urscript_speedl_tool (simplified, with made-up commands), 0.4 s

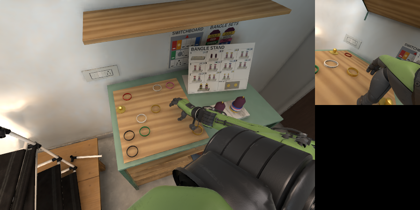R 100 669 454, -36 90 25, -45 -40 79, 75, tips 15 2 124, 21 91 125, 4 92 126, -13 92 121. Base. Head -37 53. Camera 748, 0 80 60, 100 0 0

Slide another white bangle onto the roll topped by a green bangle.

speedl(in_tool([0.186, 0.102, 0.066, 0.18, -0.44, 0.34]), a=5)
rq_move(56)
set_thumb([0.000, 0.000, 0.000])
set_index([0.000, 0.000, 0.000])
set_middle([0.000, 0.000, 0.000])
set_ring([0.000, 0.000, 0.000])
set_base([0.000, 0.000, 0.000])
set_head([0.00, 0.00])
